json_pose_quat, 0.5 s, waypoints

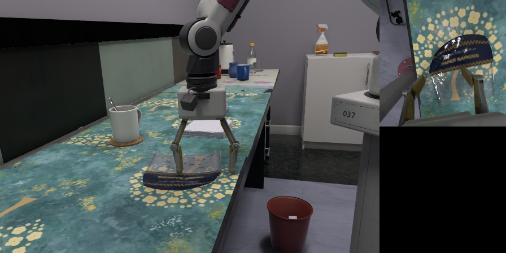R 547 -106 14, -1 1 -100, 82 -57 -1, 105. Camera 868 456 300, -43 -85 -28, -88 46 -4
{"arm": {"position": [0.547, -0.106, 0.014], "rotation": [0.006, -0.885, -0.466, 0.004], "gripper": 0.105}}

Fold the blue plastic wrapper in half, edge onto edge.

{"arm": {"position": [0.511, -0.035, 0.013], "rotation": [0.008, -0.768, -0.640, 0.009], "gripper": 0.106}}
